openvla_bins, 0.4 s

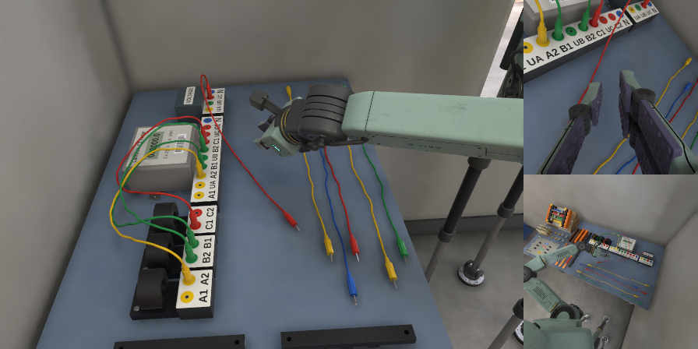R 8 -74 766, -33 3 94, 56 -80 22, 18. Base. Camera 617, -6 -73 -68

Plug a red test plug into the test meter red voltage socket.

147 163 97 65 182 146 38 128 128 128
